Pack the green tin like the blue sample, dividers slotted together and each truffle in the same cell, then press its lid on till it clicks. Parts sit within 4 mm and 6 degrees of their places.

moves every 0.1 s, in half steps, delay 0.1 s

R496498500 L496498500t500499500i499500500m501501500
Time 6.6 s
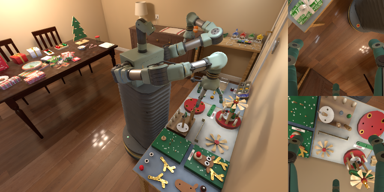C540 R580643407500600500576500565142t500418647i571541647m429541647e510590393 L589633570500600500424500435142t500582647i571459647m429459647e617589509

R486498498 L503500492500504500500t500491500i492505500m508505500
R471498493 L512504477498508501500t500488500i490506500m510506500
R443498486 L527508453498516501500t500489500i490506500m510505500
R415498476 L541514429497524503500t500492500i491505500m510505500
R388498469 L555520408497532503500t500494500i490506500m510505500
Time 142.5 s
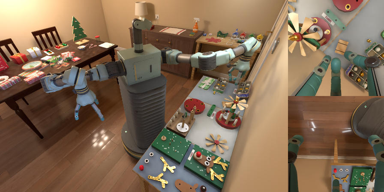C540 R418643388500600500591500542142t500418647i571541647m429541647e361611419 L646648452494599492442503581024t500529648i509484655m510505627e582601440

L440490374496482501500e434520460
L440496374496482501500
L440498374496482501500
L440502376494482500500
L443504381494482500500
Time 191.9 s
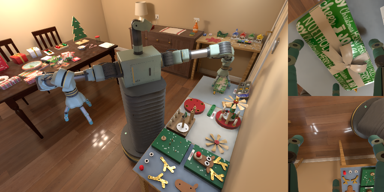C540 R406643385500600500595500531142t500418647i571541647m429541647e352611421 L663703525501600500581500442142t500582647i571459647m430459647e624604482

hold
L498488502
L498472502
L502448502
L510428501
L530414500
L563412497
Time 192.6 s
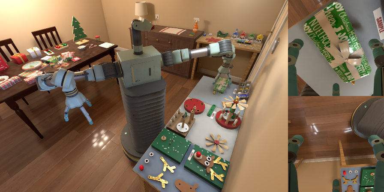C540 R406643385500600500595500531142t500418647i571541647m429541647e352611421 L664695525501600500581499442142t500582647i571459647m430459647e623600481

L590416495
L604424495
L596434496
L573450497
L547464497
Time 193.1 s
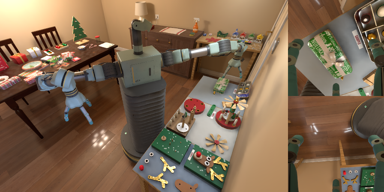C540 R406643385500600500595500531142t500418647i571541647m429541647e352611421 L682680524500600500581500442142t500582647i571459647m430459647e624601487

L525480498
hold
hold
hold
L498496502
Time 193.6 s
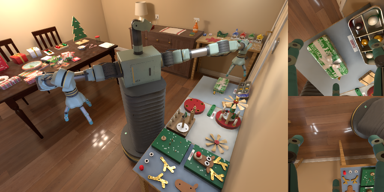C540 R406643385500600500595500531142t500418647i571541647m429541647e352611421 L687677523500600500581500442142t500582647i571459647m430459647e625604492

hold
hold
hold
hold
hold
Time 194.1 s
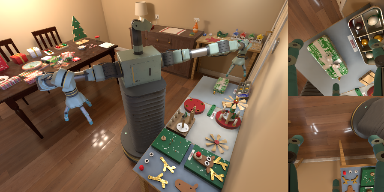C540 R406643385500600500595500531142t500418647i571541647m429541647e352611421 L687677523501600500581500442142t500582647i571459647m430459647e625604492

done
